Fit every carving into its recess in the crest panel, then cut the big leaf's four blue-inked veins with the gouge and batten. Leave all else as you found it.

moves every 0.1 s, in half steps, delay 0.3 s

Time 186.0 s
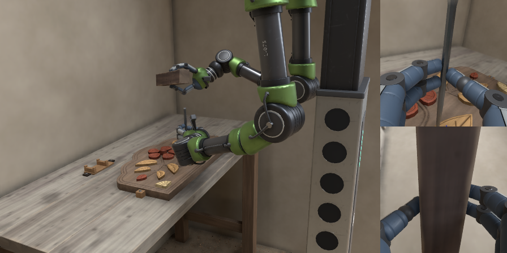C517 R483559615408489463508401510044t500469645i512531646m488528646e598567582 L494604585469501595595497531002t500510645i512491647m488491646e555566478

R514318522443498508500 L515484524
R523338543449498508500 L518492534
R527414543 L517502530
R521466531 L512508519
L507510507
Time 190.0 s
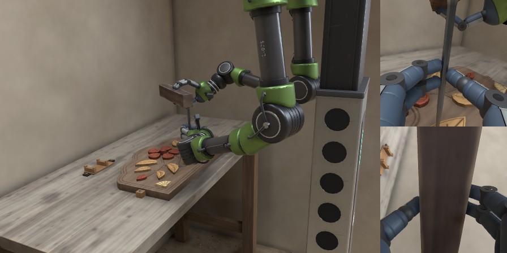C517 R485579618408500462505401487044t500469645i512532646m488528646e601567579 L498604588469501595595497531002t500510645i512491647m488490646e555566477

R504580486528498497500
R502716482575500492500 L502502498
R504638486549500495500 L503496494
R506444499484500502500 L505492493
R507318507443498508500 L503490492
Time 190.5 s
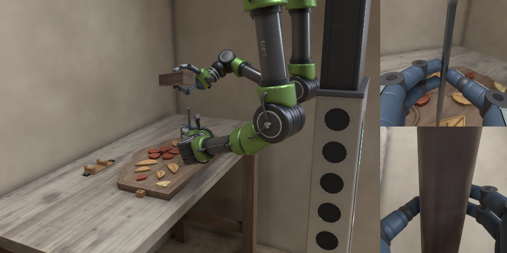C517 R486566618408493462507400501044t500468645i512531646m488528646e599567581 L498604588469501595595497531002t500510645i512491647m488490646e555566477

R508332503447498508500 L503498494
R507474493494498501500 L502504496
R504646484551500494500
R502710482573500492500 L502500498
R505566491525498497500 L506492497
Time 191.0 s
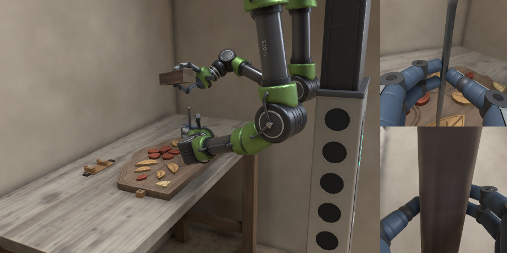C517 R486558618408489463508401509044t500469645i512532646m488528646e599567581 L498604587469501595595497531002t500510645i512491647m488490646e556565476

R508374503459498505500 L509486495
R513312506441498507500 L511484495
R520360498 L515496494
R521436492479498504500 L513506493
L509510495
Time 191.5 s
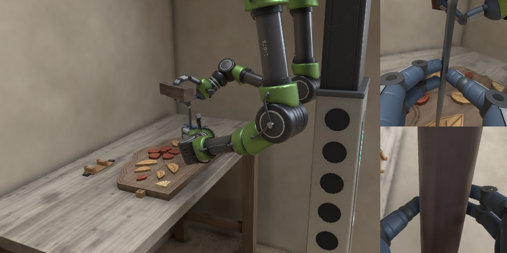C517 R486568617407494463507400499044t500468645i512532646m488528646e602567578 L499603586469501595595497531002t500510645i512491647m488490646e556565476

hold
L502506498
hold
hold
hold
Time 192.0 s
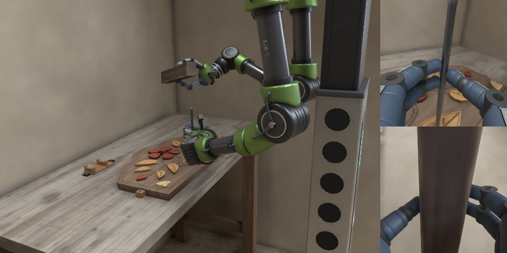C517 R489556616408487463508401513044t500468645i512532646m488528646e600567579 L500604585469501595595497531002t500510645i512491647m488490646e557565475

R502496498502500500500
hold
hold
L502498498
R502498496 L502496498
L504492498
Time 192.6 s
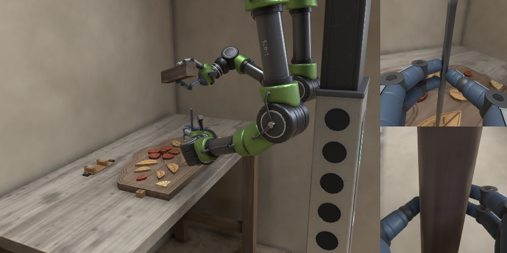C517 R489556617408487463509401513044t500468645i512532646m488528646e600567579 L500604586469501595595497531002t500510645i512491647m488490646e557565475

R504498496502500500500
R506496497 L504498498
R505552494522502499500 L504504498
R501666488561502495500
R502726484580502491500
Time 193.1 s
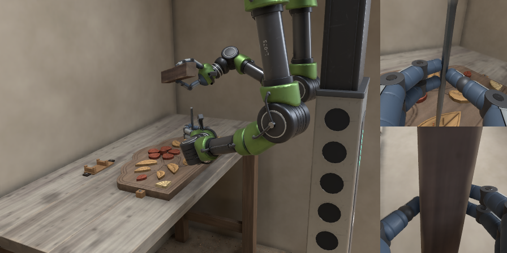C517 R489556616408488463508401512044t500468645i512532646m488528646e600567579 L500604586469501595595497531002t500510645i512491647m488490646e557565474

R505590491531500495500 L504494498
R508390503465500504500 L508490499
R509314509441498507500 L506492501
R511360507 L506502501
R508528497512498499500 L502506500
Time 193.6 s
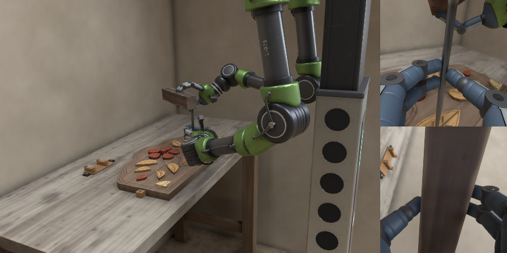C517 R489574615407498463506401491044t500468645i512532646m488528646e604566576 L501604585469501595595497531002t500510645i512491647m488490646e557565474

R503692488567500494500
R504682486563500493500 L504498498
R507506495504500500500 L506492499
R509336507447500506500 L508490499
R511320509443498508500 L506494501
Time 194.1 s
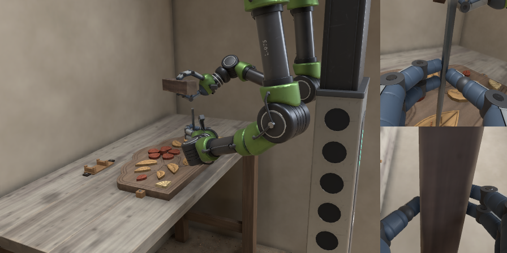C517 R489578615407500462506401485044t500469645i512532646m488528646e605566575 L501604586469501595595497531002t500510645i512491647m488490646e557565474

R512418503475498503500 L504504500
R507596493535498496500
R504718486578500491500
R503622490543498495500 L506496499
R506424501475498503500 L508492499
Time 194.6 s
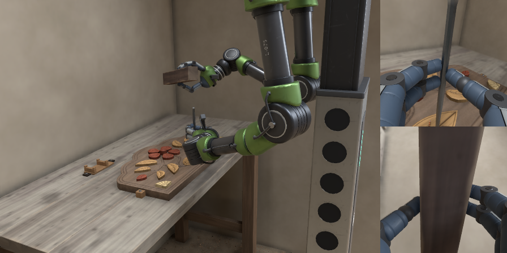C517 R490562617407491463508400503044t500469645i512532646m488528646e602566577 L502604586469501595595497531002t500510645i512491647m488490646e557565473

R509314509441498507500 L508492501
R511340507451500507500 L506500501
R510492499500498500500 L502504500
R505662491557500494500 L502504500
R504702486571498492500 L502500498
